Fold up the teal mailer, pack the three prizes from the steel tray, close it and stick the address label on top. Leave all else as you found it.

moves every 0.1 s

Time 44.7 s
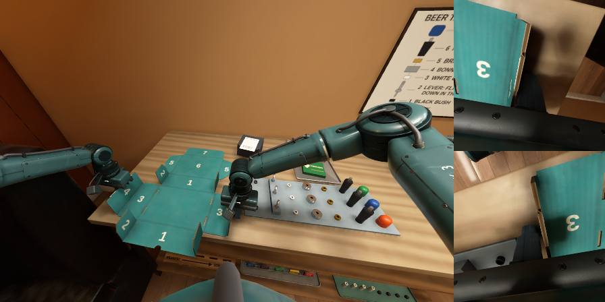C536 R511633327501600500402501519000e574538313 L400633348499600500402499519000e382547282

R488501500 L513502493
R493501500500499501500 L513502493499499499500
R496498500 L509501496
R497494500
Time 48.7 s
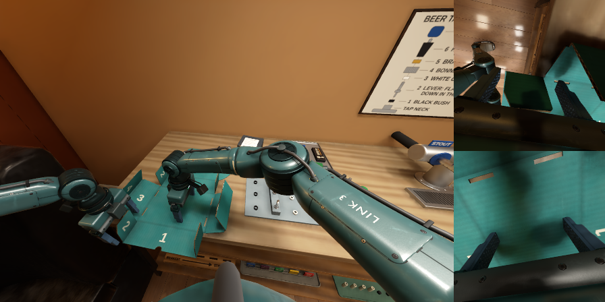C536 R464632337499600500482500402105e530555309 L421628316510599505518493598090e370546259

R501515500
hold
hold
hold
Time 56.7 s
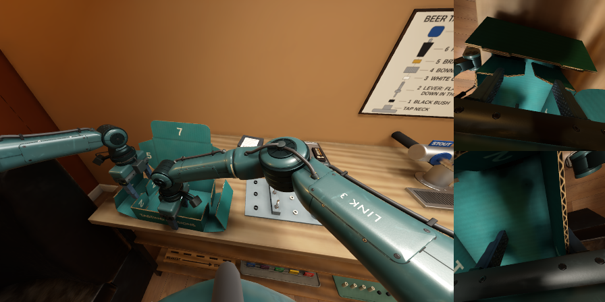C536 R461632327500600502481502402074e530552309 L426616345508600500520499598079e383541284

L501513499499500500500
L502515500498500500490
hold
hold
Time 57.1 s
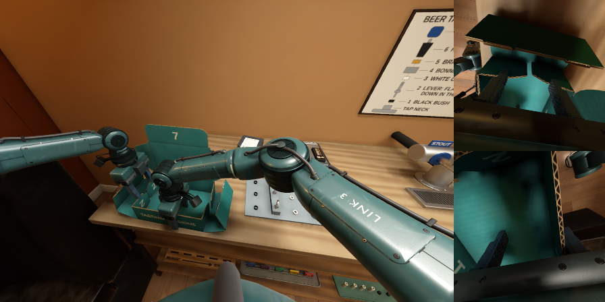C536 R461632327500600502481502402074e530553309 L426617345509600499520499598067e383542284

L501512501499500500500
hold
hold
R501507501498501500516
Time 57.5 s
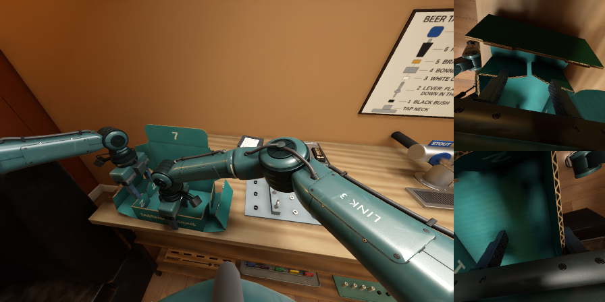C536 R461632327500600502481502402074e530553309 L426617345509600499520499598067e383542284

R501500501
R500476499e505484503
R500450499e510467505 Le502503502
R503439499501505502500e515460505
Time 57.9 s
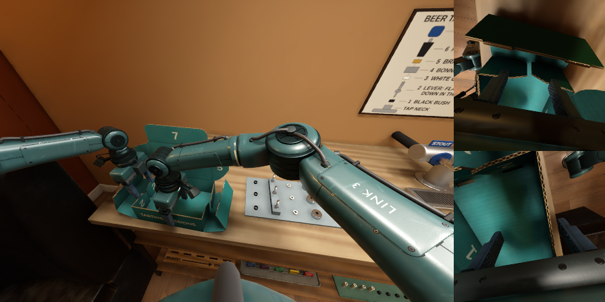C536 R461618326500600501480501402090e532546310 L426617345509600499520499598066e383542284

R509444501503511502500e520459503
R518461503506521504500e529466504
R526477505509531507500e537471504
R531485505509535510500e541473502
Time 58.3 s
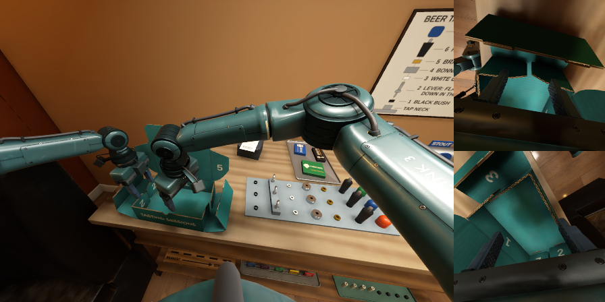C536 R471602327494599515446509417090e544530312 L426617345509600499520499598066e383542284

R532489505509535512500e539474498
R532491505508535514500e539477496
R533493503507535516500
R534495502506534517500
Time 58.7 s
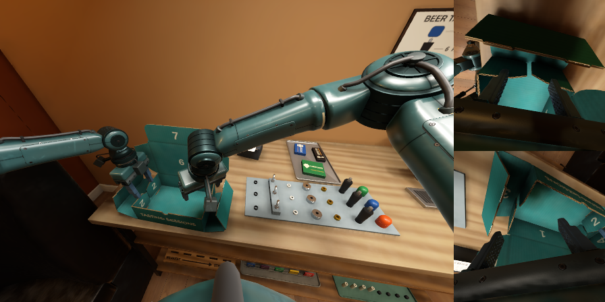C536 R485598329485593534410501457090e562520310 L426617345509600499520499598066e383542284

R536498502505534519500
R536500502504532521500
R536502502503531523500
R534511503502529526500
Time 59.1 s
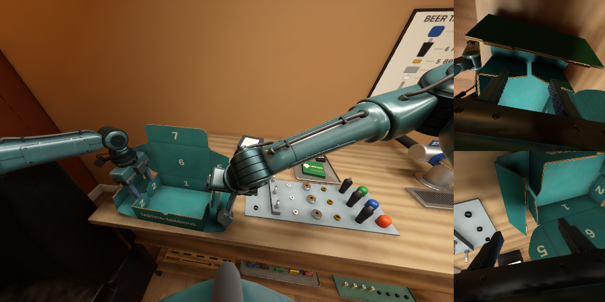C536 R501598329475583550405470501090e582521307 L426617345509600499520499598066e383542284

R528523506502524527500e550543492
R516538508502514525500e539555493 Le503500503
R503547509503505521500e527562493
R495545507503501514500e511553496 Le502501503
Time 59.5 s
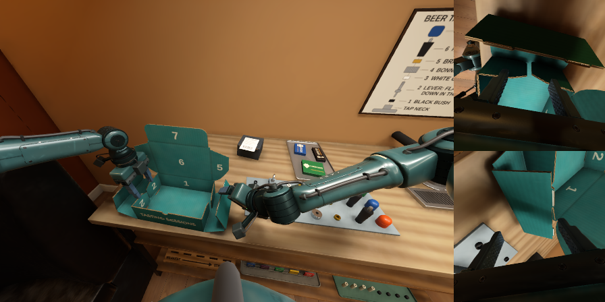C536 R507614331457570558422439516090e599544304 L426616345509600499520499598066e383541284

R491535505502500506500
R492519504501499502500
hold
R499501502500500500500
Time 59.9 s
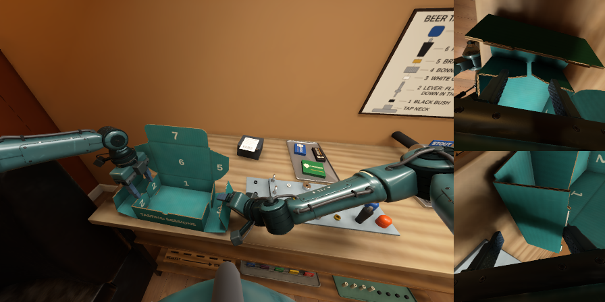C536 R504621332454567558425436514090e599554304 L426617345509600499520499598066e383541284

hold
hold
R488499504 L500512501499500500506
R477496506
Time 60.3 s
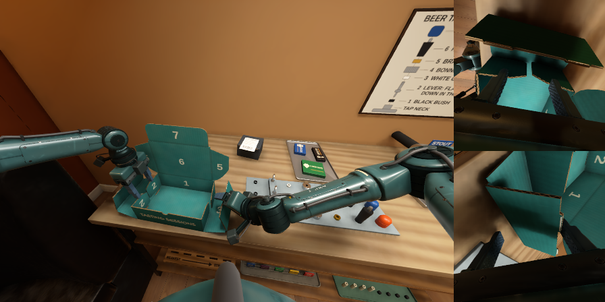C536 R500620333454567559425436514090e597554305 L426616345509600499520499598071e383541284

R476489506e477492512
R480483506
R480481506
R478483506
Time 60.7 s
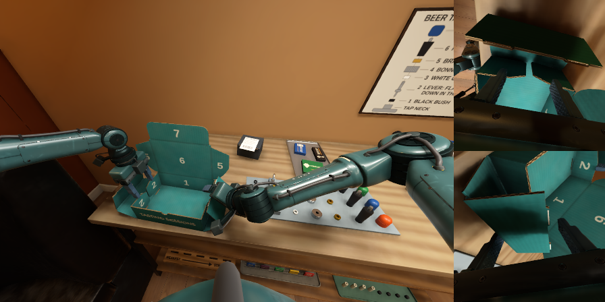C536 R492612335454567559425436515090e588549310 L426616345509600500519499598071e383541284

R475488506500500501500
R475493506500500502500e479497507
R484499505
R493500503
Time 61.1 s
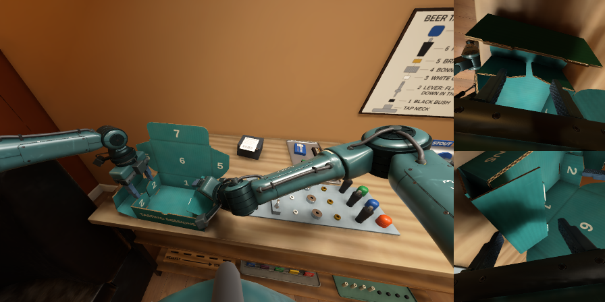C536 R484609336454566559425435515090e580548312 L426616345509600500519498598071e383541284

R498501502500500501500
hold
hold
R499506502500500501488
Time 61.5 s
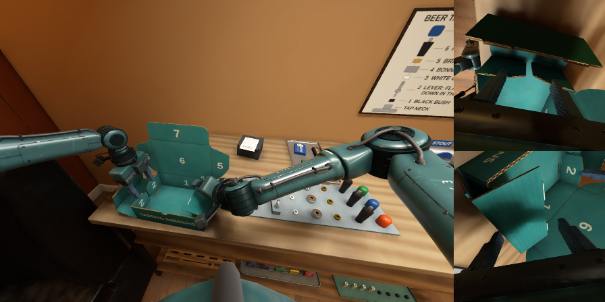C536 R484609336453566559426434514090e580548312 L426616345509600500519498598071e383541284

R499510502500500502474 L500513499
R501510501
R503509501500500500476
R503508501499500497500
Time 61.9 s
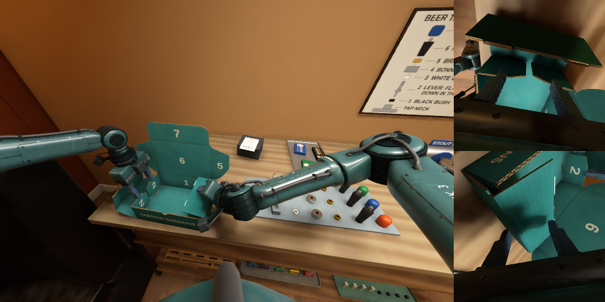C536 R485613336453566559426434515056e581551312 L426616345509600500519498598071e383541284

R502508501498500492491
R500508502497500487500e480482506
R498508502497500484500e472479506 Le502501503
R497507502496500482500
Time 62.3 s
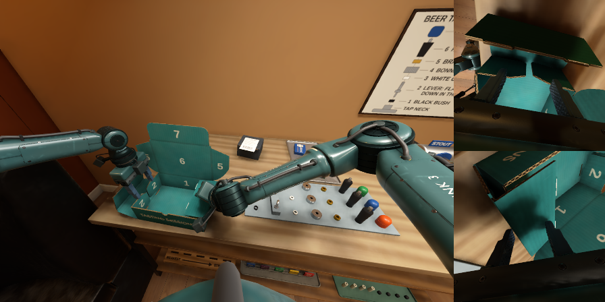C536 R485616336467576556415451517051e574546314 L426616345509600500519499598071e383540284

R498507502496500482495
R498507502496500482492
R498507502496500482493
R499508501496500482500e467491499
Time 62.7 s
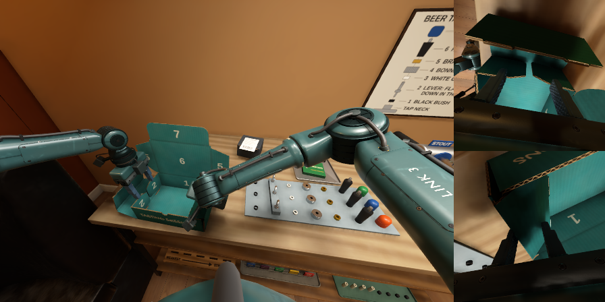C536 R484619336490585552404477519040e560540315 L426616345509600500519499598071e383540284

R500509501496500483494
R502510501496500484500
R503511500497500487490
R505510500498500492500
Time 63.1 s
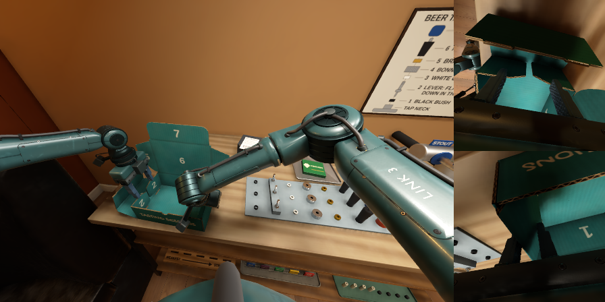C536 R485621336508587548402499519024e549539314 L426616345509600500520499598071e383540284

R506509500499500497489
R508511500
R508511500500500499490
R508510500499501499492
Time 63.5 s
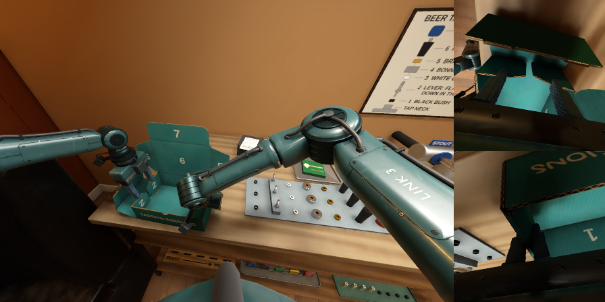C536 R487623336509587549402499519011e549540314 L426616345509600500520499598071e383540284

R507510500499501499494
hold
hold
hold
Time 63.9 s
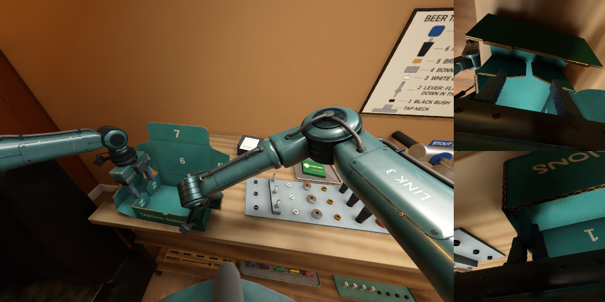C536 R487623336509587549402500519009e549540314 L426616345509600500520499598071e383540284

hold
R506509500499501500497
R506509500499501500497
R506509500499501500497
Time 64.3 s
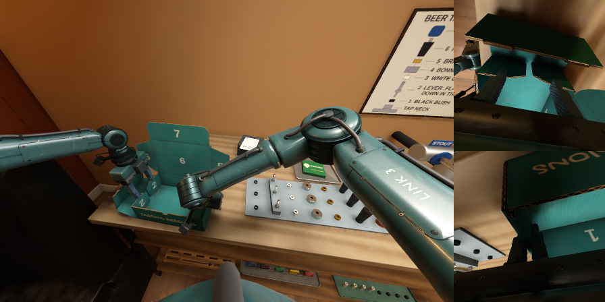C536 R487623336510587549402500519008e549540314 L426616345509600500520499598071e383540284

R506509500499501500497
R506509500499501501497
hold
R506509500499500500497
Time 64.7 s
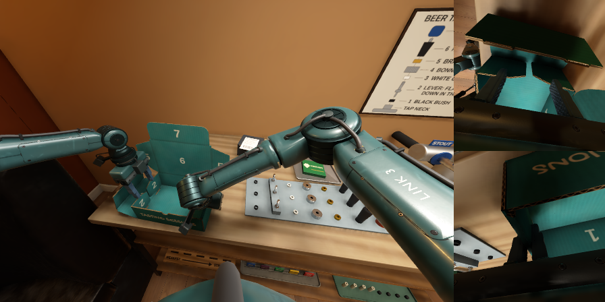C536 R487623336510587549402500519008e549540314 L426616345509600500519499598071e383540284

hold
R504515501
R502523501499501501500
R502530501
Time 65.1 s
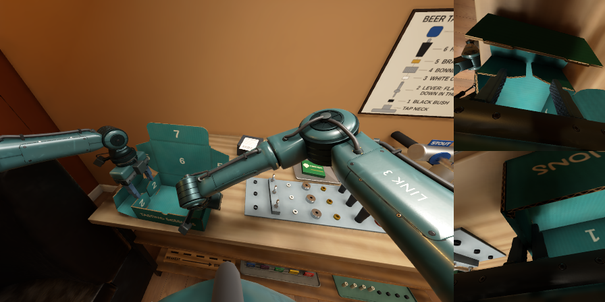C536 R487624336510586549402501519009e548541315 L426616346509600500519498598071e383541285

R502536501498500501509e496519501
R502538501e497519500 Le501504502
R502529502498501501509
R502524503
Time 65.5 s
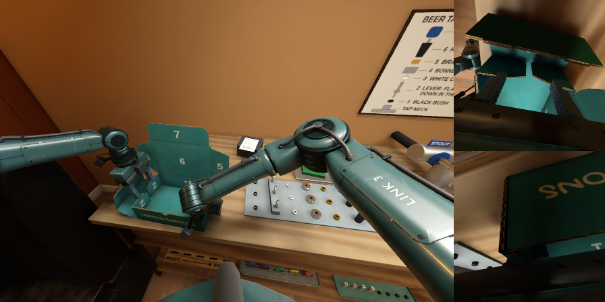C536 R486631335509589546402500519010e547545315 L426617346509600500519499598072e383541285

hold
hold
hold
R502516506
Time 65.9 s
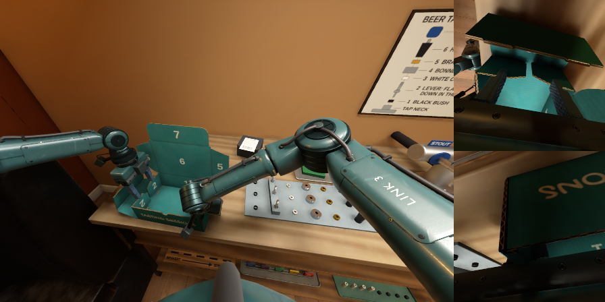C536 R486631335509589545402500519010e547545315 L426617345509600500520499598071e383541285

R502508506
R502505506
R502505506
hold
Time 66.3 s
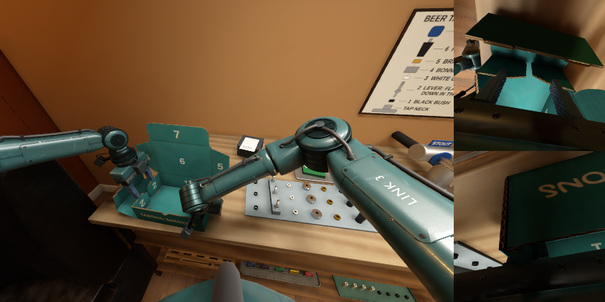C536 R487630335509588546402501519010e548545314 L426616345509600499520499598071e383541284

hold
R501504503502501500506 L499499498501500500500
R501503501 L497486497503498500516
R501502501 L492477496505489497500
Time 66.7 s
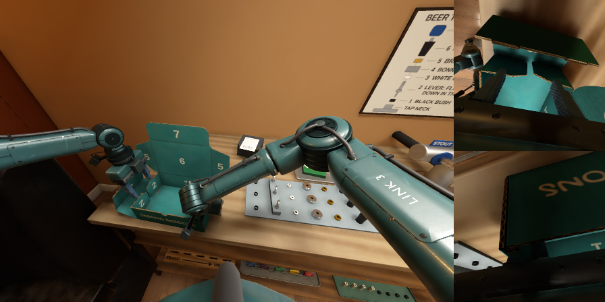C536 R487630334509588546402501519009e548544313 L426612343510599503516496599078e382540281

R502502502502500500500 L488475496507478493516
R506502508502497500500 L487481494506469490500
R512502514502493500500 L491485493505464488500
R517502519502490500500e520494502 L497488493504460487500
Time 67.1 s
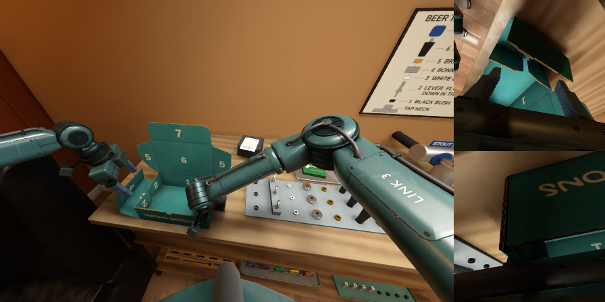C536 R490630338507588547401501512009e551544314 L421604341519596520466488593090e374541267

R520502522502489501500e524492501 L502490493502458486500
R521502525502488501500 L506492493501457485500e492502476
R522502527502487500500 L509493493501457483500
R521502527503486500500 L513495494500457482500
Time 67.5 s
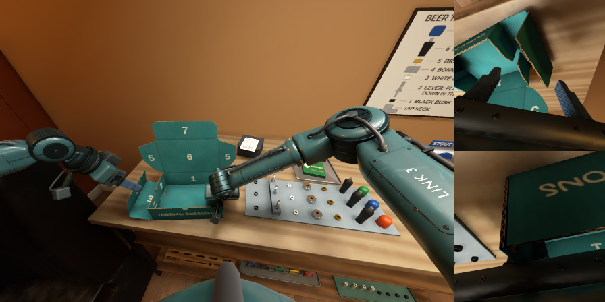C536 R499630348498588547400501494009e561540314 L424600338523590537415500553090e370542256

R520502526502486501500 L514498495499457481500
R519502526502487501500 L514498497500458480500
R517502523502488501500e524504497 L512498497500460480500
R514502520502490501500e523510497 L509498498500463478500
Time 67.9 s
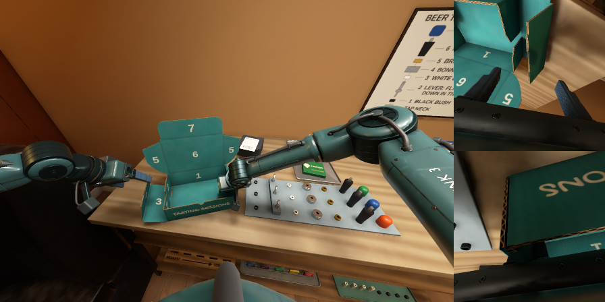C536 R506630357488588546403500475009e572539313 L430598336521583552404527495090e369544252

R512502517502492501500e516509498 L507499499501467479500
R507502510e508505499 L504500500501480487500
R503502504502498501500 L501501500500493495500
hold
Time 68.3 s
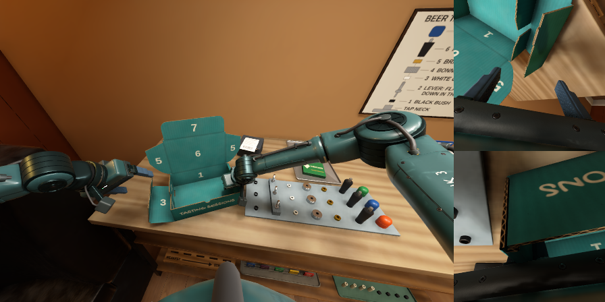C536 R508630361485588545405500469009e576541313 L431598336521579558414543473090e369545250

hold
hold
hold
L500500500
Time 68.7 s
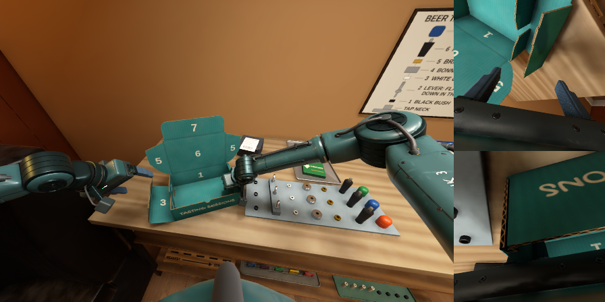C536 R508630361485588545405500469009e576541313 L431598336521579558414542473090e369545250

L501499500
hold
hold
hold
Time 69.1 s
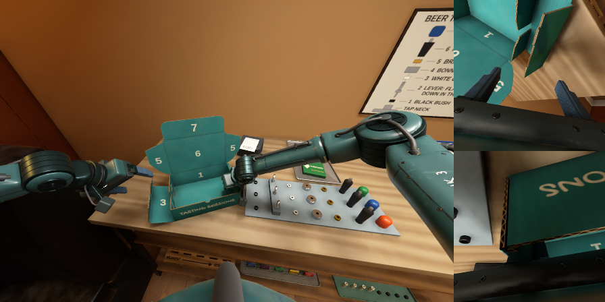C536 R508630361485588545405500469009e576541313 L432598336521579558414542473090e369545250

R501505502 L500521507502500492500
R501507502501500500500 L500540514505500485500
L500544514505500485500
L503539511504501488500
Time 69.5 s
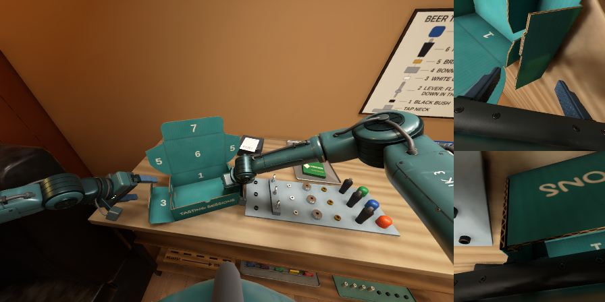C536 R508631361487589544405501469009e575542313 L432613340535571562423559476090e369548251

L507532507503501492500
L508525504502500496500
L506515501
hold
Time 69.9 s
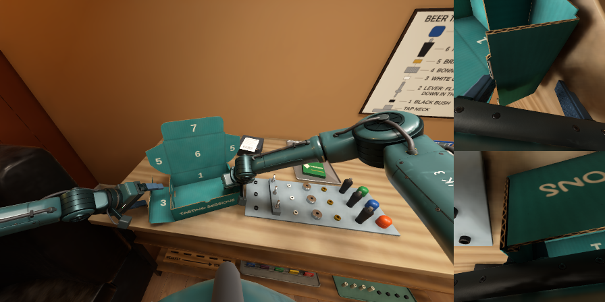C536 R508631361487589544405501469009e575541313 L435622342539567563427564478090e370551256

hold
hold
L511499503
L523496506
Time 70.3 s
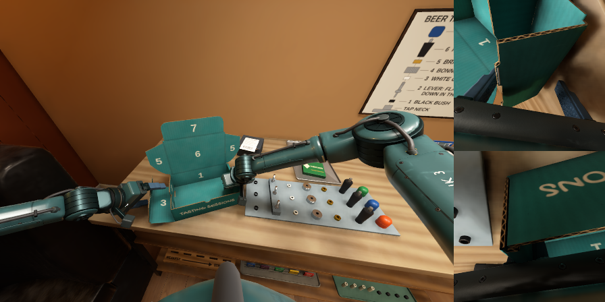C536 R508631361487589544405501469009e575542313 L438621342539567563427564478090e371551257

L524489507e504497517
L520482506e504495513
L520480506e504494513
L522483506499501499500e505497514
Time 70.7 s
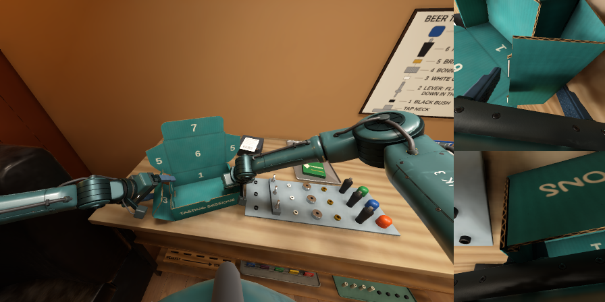C536 R508630361486589544405501470009e575541313 L447614345539567563427564478090e372549264

L524487508e507501517
L524493508500500498500e508501519
L517497505501500498500
hold
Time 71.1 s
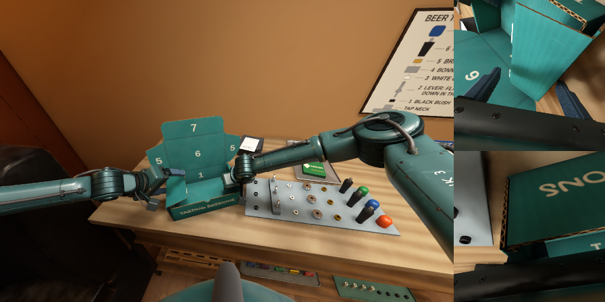C536 R508630361487589544405501470009e575541313 L455610347540566563428565478090e375549271

hold
hold
L501505501500500499488
L501509501500500498474
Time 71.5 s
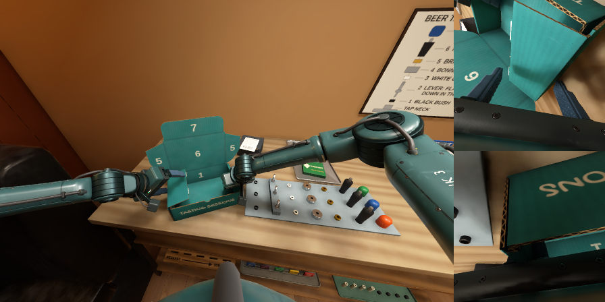C536 R508630361487589544405501470009e575541313 L455612347541566563428566478080e375550271

L499509501
L496508500500500500478
L497507500499500503500
L499507500498500507493
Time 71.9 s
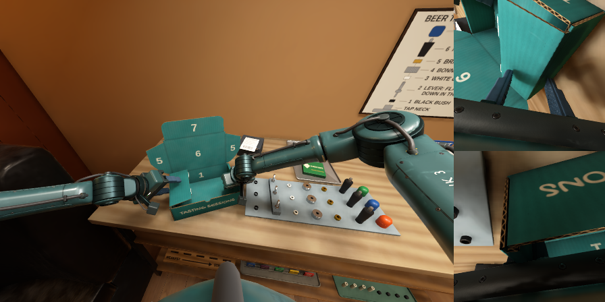C536 R508630361487589544405501470009e575541313 L454615347539567563426564477051e375551270

L501507501496500512500
L503508501495500515500
L502507501494500517500
L502507501494500518492
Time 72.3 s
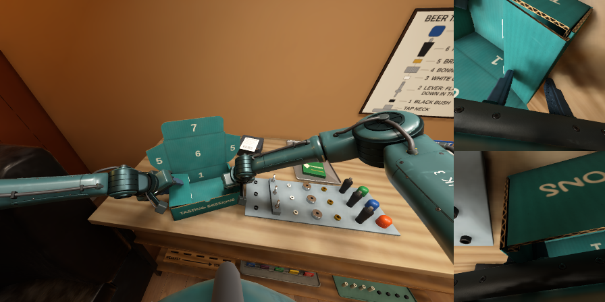C536 R508630361487589544405501470009e575541313 L454617347522579558414543473047e380549279

L501507501494500518500e519489529
L503507501494501517497
L502508501494500517500
L501509500494500517490
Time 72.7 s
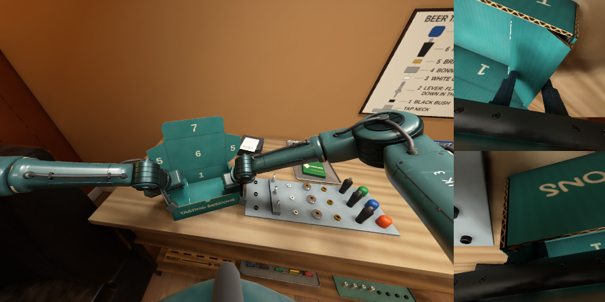C536 R508631361487589544405501470009e575541313 L454620347499586551406516471037e389545290

L499510500495500515490
L500511500496501512490
L499511499497501507500
L499511499498501501490
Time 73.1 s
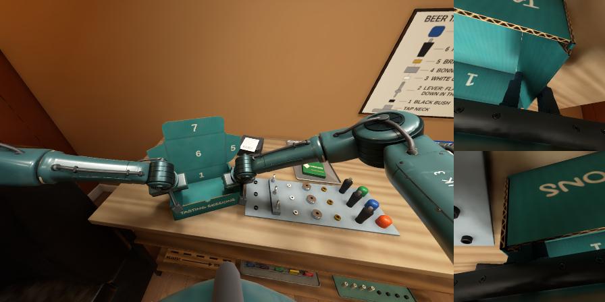C536 R509631361487589544405501470009e575542313 L452622347485587547404499471023e396544297

L496513499499500499500
L496514498499500499490
L496514498499500500491
L497513499499500500493
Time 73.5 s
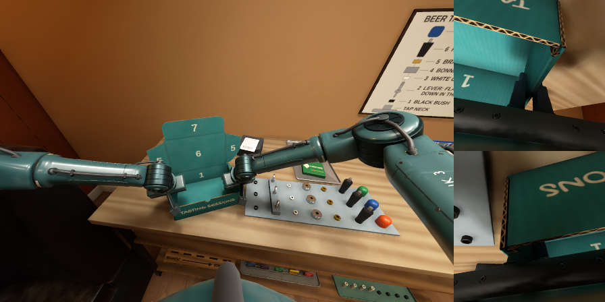C536 R508631361487589544405501470009e575542313 L451623347486587548404500471011e394545296

L498512499
hold
hold
hold
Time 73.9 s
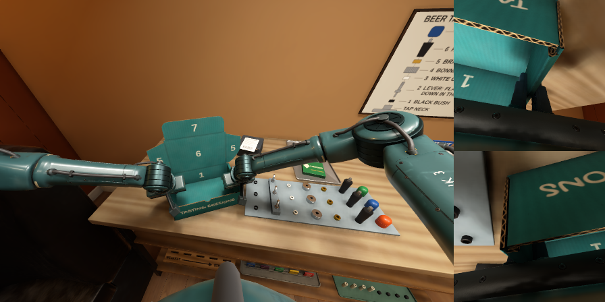C536 R508631361487589544405501470009e575542313 L451623347486586548404500471009e394545296

hold
hold
hold
hold
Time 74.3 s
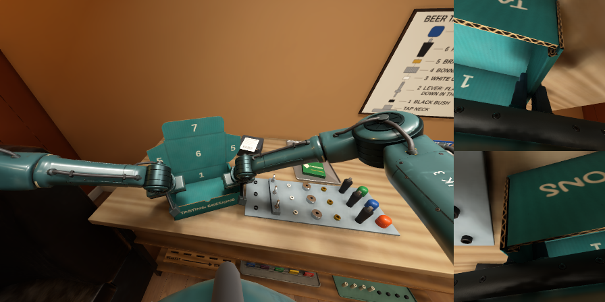C536 R508631361487589544405501470009e575542313 L451623347486586548404500471009e394545296

hold
L499511499498499499496
hold
hold
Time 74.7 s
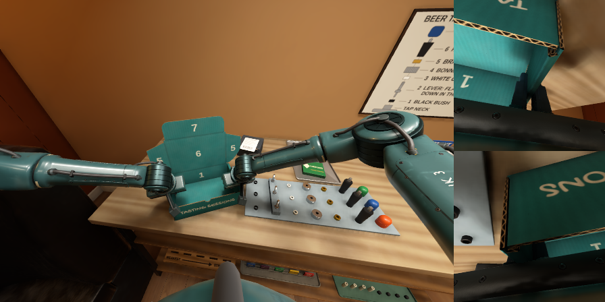C536 R508631361487589544405501470009e575542313 L451623347485586548404500471008e394546296

L500520500498499499509
L500528500e506510505
L500530500498500499509
L501526500
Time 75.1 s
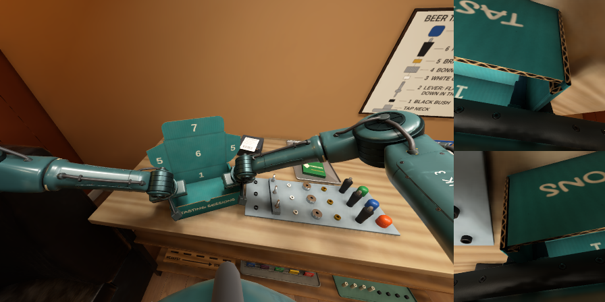C536 R508630361487589544405501470009e575541313 L451630346485587547404499471011e396548297

L500523500499500499509
L500526501500500499500
hold
L499523502
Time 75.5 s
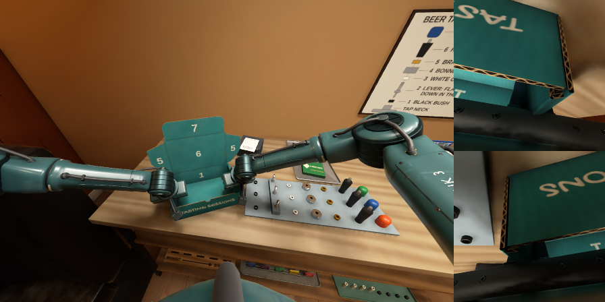C536 R508630362487589544405501470009e575542314 L451631347486589544404500471011e396549298

hold
L499521502
L499514502
L499507502
